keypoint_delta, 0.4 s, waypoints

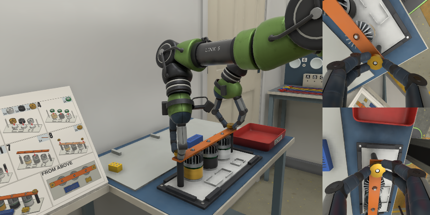R 219 269 835, 9 99 -6, 84 -11 -53, 18, tips 0 -18 143, 12 17 145, -12 18 146. L 37 269 624, -1 99 10, 7 10 -99, 19, tips 0 18 144, 12 -18 146, -12 -18 145. Base. Camera 375, -1 24 97, 100 4 0

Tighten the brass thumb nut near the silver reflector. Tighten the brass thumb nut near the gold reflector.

R511500506510498492450501486t500525488i500480492m500480492 L488499505501499515541502469t500479491i500518494m500515495 B500500500
